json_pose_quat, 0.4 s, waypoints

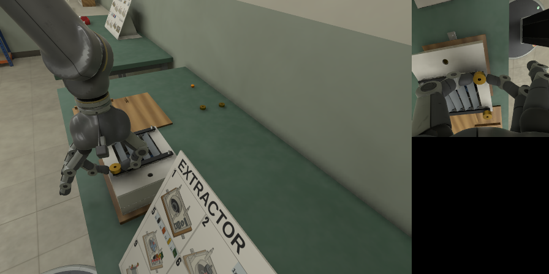R 398 13 98, 1 -1 -100, -96 29 -1, 25, tips 0 -27 159, 30 105 171, 0 21 160, -30 109 169. Base. Camera 344 -406 511, 48 62 -63, 81 -58 5
{"arm": {"position": [0.398, 0.013, 0.098], "rotation": [0.001, -0.597, 0.802, -0.006], "gripper": 0.025, "thumb": [0.000, -0.027, 0.159], "index": [0.030, 0.105, 0.171], "middle": [0.000, 0.021, 0.160], "ring": [-0.030, 0.109, 0.169]}, "base": [0.000, 0.000, 0.000]}

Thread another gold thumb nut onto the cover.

{"arm": {"position": [0.398, 0.013, 0.122], "gripper": 0.034, "thumb": [0.000, -0.030, 0.159], "index": [0.030, 0.117, 0.163], "middle": [0.000, 0.026, 0.160], "ring": [-0.030, 0.117, 0.163]}, "base": [0.000, 0.000, -0.001]}
